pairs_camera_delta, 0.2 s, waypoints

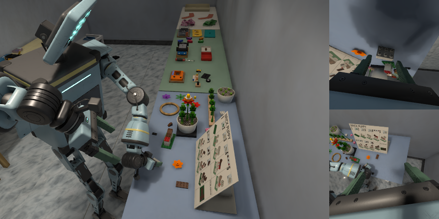R -147 95 576, 58 51 64, 29 60 -75, 110. L -53 279 1132, 48 20 85, -76 -38 52, 68. Base. Camera 1753, -3 -78 -63

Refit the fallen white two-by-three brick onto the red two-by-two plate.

R: position x=+0 y=+0 z=+0 | L: position x=+0 y=+5 z=+4 | base forward=+0 left=+0 turn_left=+0.0
